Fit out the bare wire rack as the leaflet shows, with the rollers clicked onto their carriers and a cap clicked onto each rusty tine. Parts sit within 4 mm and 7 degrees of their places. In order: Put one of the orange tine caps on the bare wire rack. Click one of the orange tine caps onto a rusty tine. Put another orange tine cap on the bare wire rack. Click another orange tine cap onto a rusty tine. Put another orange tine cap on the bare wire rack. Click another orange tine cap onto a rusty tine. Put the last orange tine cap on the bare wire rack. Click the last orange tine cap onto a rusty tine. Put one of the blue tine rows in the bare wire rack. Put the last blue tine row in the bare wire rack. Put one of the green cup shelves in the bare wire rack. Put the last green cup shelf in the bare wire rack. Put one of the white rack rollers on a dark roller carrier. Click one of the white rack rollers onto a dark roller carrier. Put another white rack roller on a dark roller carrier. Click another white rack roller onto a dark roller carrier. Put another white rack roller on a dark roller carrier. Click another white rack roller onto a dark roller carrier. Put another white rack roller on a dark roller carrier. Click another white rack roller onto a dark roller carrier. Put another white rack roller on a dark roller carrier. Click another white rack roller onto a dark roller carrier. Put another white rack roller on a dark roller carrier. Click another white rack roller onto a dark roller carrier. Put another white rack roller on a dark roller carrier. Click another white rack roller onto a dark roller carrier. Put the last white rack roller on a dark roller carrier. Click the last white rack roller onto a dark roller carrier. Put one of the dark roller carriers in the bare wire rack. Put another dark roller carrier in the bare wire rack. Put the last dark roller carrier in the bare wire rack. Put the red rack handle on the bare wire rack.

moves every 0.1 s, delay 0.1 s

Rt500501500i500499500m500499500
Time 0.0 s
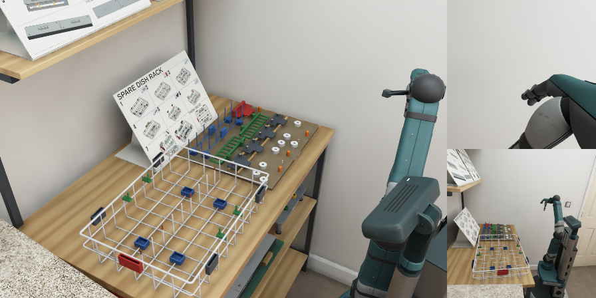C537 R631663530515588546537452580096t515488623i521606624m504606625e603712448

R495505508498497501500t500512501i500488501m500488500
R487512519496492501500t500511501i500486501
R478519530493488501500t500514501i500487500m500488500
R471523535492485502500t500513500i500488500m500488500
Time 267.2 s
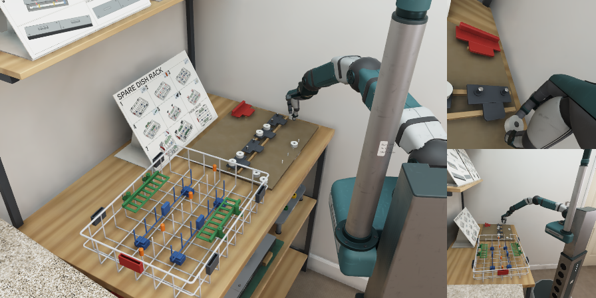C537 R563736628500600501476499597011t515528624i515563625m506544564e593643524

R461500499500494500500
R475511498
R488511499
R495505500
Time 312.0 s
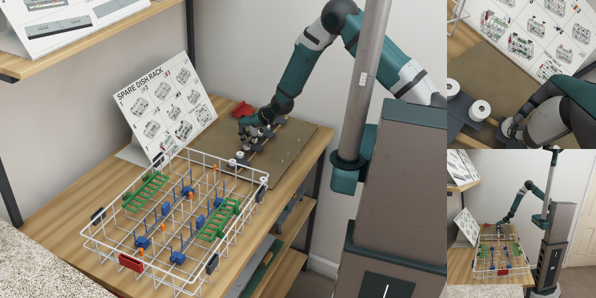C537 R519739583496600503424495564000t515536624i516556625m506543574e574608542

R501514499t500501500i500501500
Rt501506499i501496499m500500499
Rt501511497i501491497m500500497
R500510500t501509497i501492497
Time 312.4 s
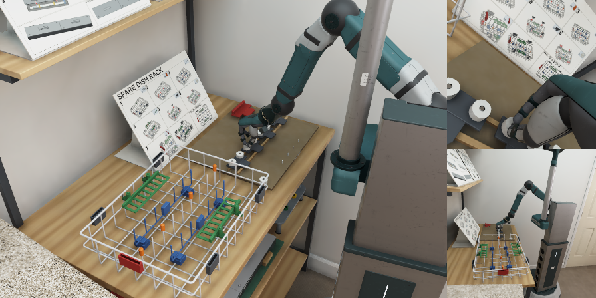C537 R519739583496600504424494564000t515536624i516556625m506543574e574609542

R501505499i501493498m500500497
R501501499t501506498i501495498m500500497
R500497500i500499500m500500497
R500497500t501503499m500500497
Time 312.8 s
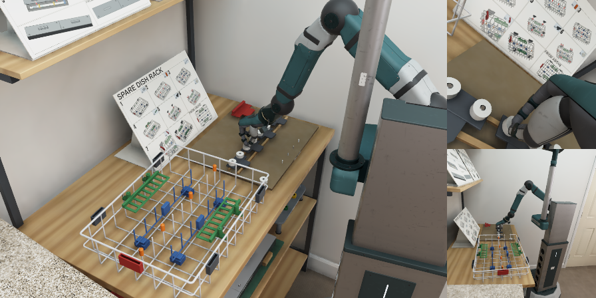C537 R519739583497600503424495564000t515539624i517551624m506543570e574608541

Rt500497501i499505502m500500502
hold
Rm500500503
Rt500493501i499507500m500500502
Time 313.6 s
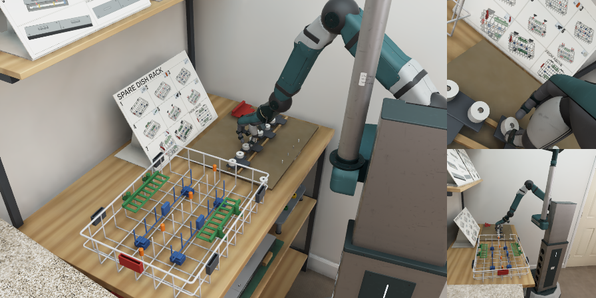C537 R519738583499600500424499564015t515526624i515568625m507543573e574607541

hold
R500499500500500500500
R500500500
hold
R500502500
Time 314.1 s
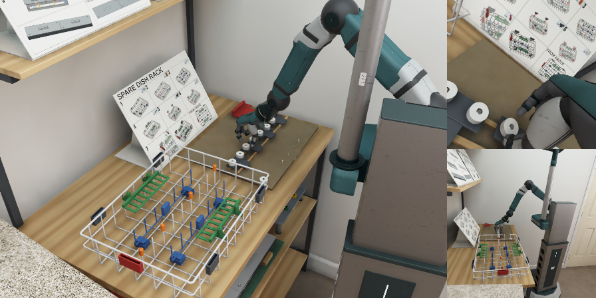C537 R518738584501600499424501565020t515522624i515571626m507543574e574608541

R500503500
R500505500
R501506500
R501506500
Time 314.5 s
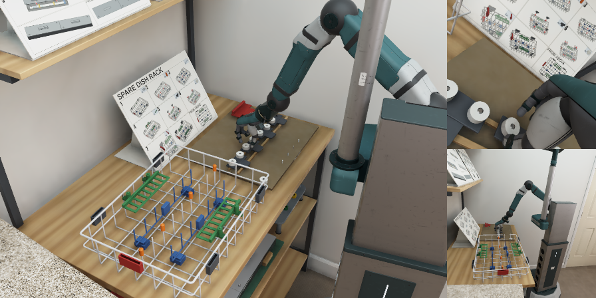C537 R518739584500600499424501565020t515522624i515571626m507543574e574609542

R500505500
R500503500
hold
hold
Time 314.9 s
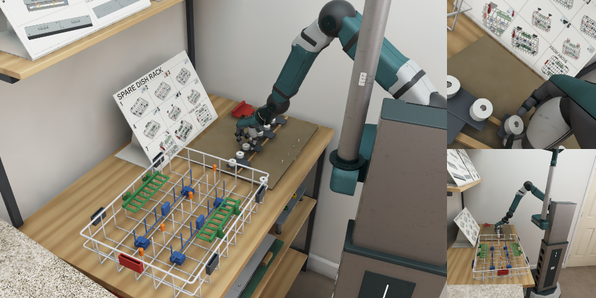C537 R518741584501600499424501565020t515522624i515571626m507543574e573610542

Rt500505500i500494500
hold
Ri500494499
Rt500504500i500494499
Rt500501500i500497499
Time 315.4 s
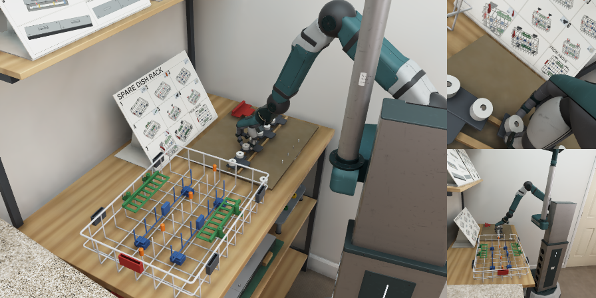C537 R518742584501600499424501565013t515526624i515566626m507543574e573610542

Rt501505499i501494499m500500499
Rt501509498i502490498m500500497
Rt501510497i502490497
Rt501511497i502489497m500500497
Ri501489497m500500497
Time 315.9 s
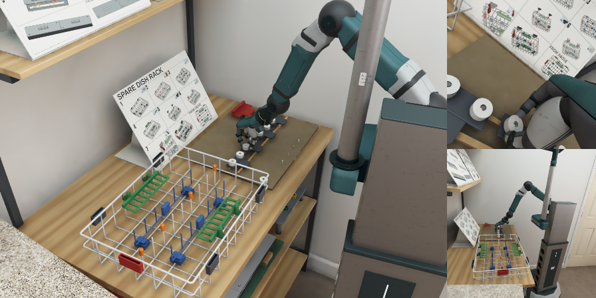C537 R518742584501600499424501565012t515527624i516564625m507543571e573610542

Rm500500497
Rm500500497
R500499500
R500497500m500500497
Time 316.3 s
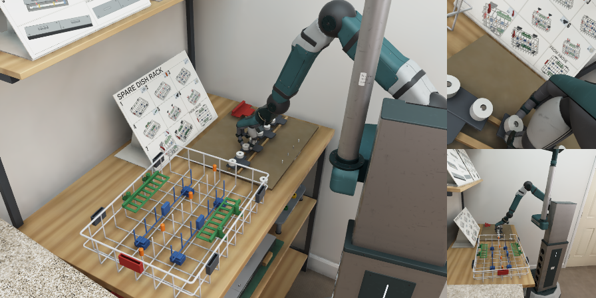C537 R518742584501600499424501565011t515527624i515564625m507543568e573610542

R500495500t500507499i501493498m500500497
R500494500t501504499i501495499m500501498
R500494500
Rm500500501
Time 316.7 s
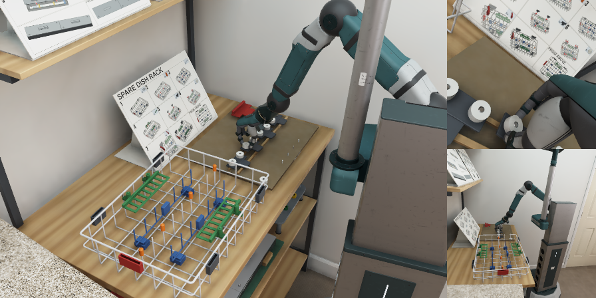C537 R518740584500600500424501565013t515526624i515564625m507544565e574609542

Rt500505499
hold
Rt500506499m500500501
hold
Ri501494499
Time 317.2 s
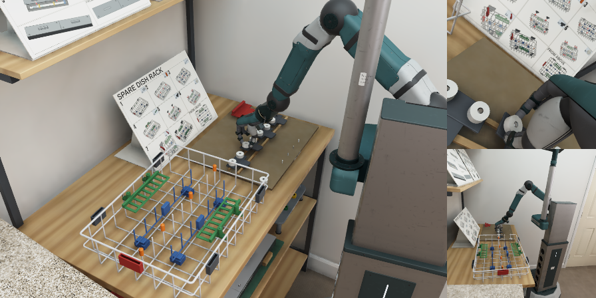C537 R518739584500600499424501565012t516526624i515564626m507544566e574608542

R501503500t500506499
R501507500i501493498m500501499
hold
R500502500t500507499
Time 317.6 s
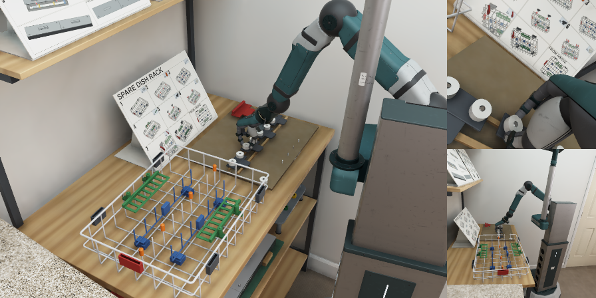C537 R518741584501600499424501565013t515526624i516564626m507544565e574609542

hold
Rt500508498m500500499
Rt500506499i500495499
Rt500502500i500498500
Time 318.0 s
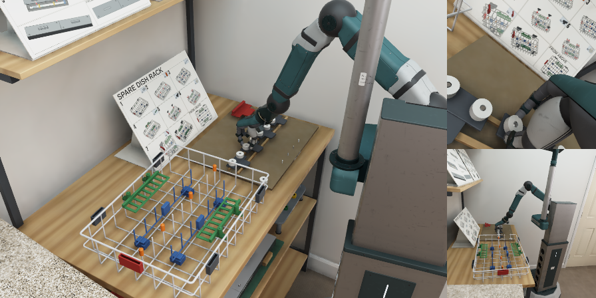C537 R518741584501600499424501565013t515527624i516564625m507545565e573610542

Rt500498500i500501500m500500501
Rt500496500i500503500m500500501
Rt500495500i500505500
Rt500495500i500506500m500500502
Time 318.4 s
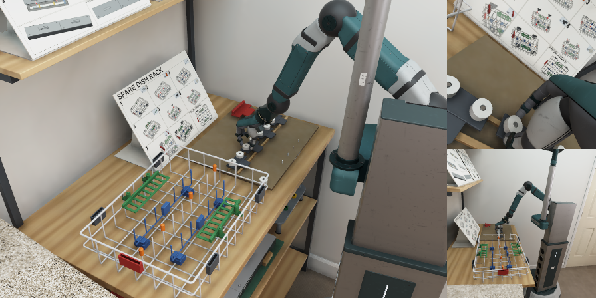C537 R518741584501600499424501565017t515524625i515567626m507545565e573610542

Rt500498500m499500506
Rm499499507
Rt500501500
Rm500500502
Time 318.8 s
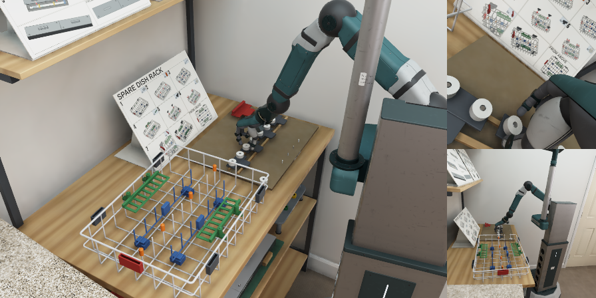C537 R518741584501600499424501565022t515521625i515572626m506544571e573610542

Rm500500502
hold
Rm500500502
R500498499
R501488493500499500500
R503479485500498500500
R506484468500496500500
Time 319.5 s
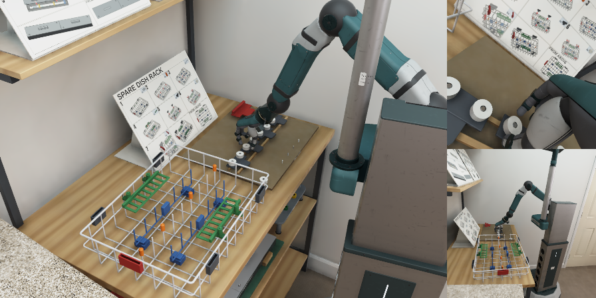C537 R519740583501600499423501564021t515522625i515572626m506544574e574608541

R509496454500493500500
R512503447500492500500
R515504446500492500500
R518504446500492500500
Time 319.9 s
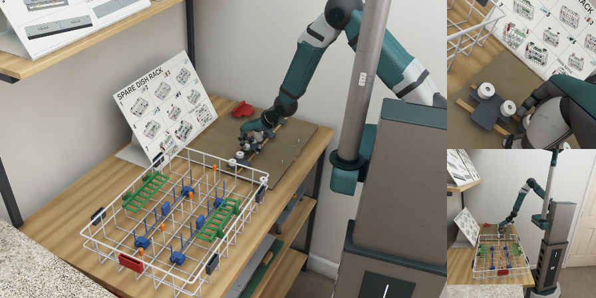C537 R522736567500600500418500558021t515522625i515572626m506544574e575601534

R519504449500492500500
R517503456499493500500
R514503465499495500500
R509502479499497500500
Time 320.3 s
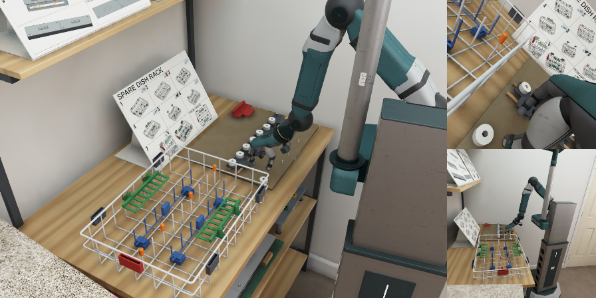C537 R529737549500600501413500549021t515522625i515572626m506544574e573599527

hold
R500500498
hold
hold
